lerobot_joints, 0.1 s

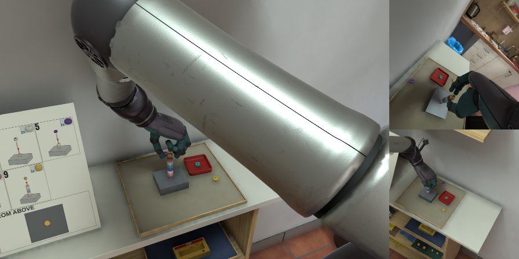R joints -22 71 -31 66 -5 61 116, 620 -62 116, 0 0 -100, -29 -96 0, 21, tips 15 29 124, 24 65 125, 7 65 125, -10 40 66, -22 39 59. Torso joints 810. Camera 70 244 630, 67 -47 -57, -56 -83 2
{"j1.pos": -21.6, "j2.pos": 71.0, "j3.pos": -31.1, "j4.pos": 66.4, "j5.pos": -4.7, "j6.pos": 61.3, "j7.pos": 115.8, "grip.pos": 22, "thumb_x.pos": 14.6, "thumb_y.pos": 28.9, "thumb_z.pos": 123.9, "index_x.pos": 23.9, "index_y.pos": 65.1, "index_z.pos": 125.4, "middle_x.pos": 6.7, "middle_y.pos": 64.7, "middle_z.pos": 124.9, "ring_x.pos": -10.1, "ring_y.pos": 40.4, "ring_z.pos": 65.8, "little_x.pos": -21.6, "little_y.pos": 39.4, "little_z.pos": 59.4, "t1.pos": 810.1}

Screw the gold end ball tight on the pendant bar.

{"j1.pos": -25.4, "j2.pos": 65.9, "j3.pos": -31.5, "j4.pos": 79.8, "j5.pos": -13.2, "j6.pos": 40.8, "j7.pos": 103.8, "grip.pos": 22, "thumb_x.pos": 14.7, "thumb_y.pos": 28.7, "thumb_z.pos": 124.0, "index_x.pos": 23.9, "index_y.pos": 65.0, "index_z.pos": 125.4, "middle_x.pos": 6.7, "middle_y.pos": 64.8, "middle_z.pos": 125.0, "ring_x.pos": -10.2, "ring_y.pos": 40.5, "ring_z.pos": 65.4, "little_x.pos": -21.3, "little_y.pos": 39.4, "little_z.pos": 59.4, "t1.pos": 810.1}
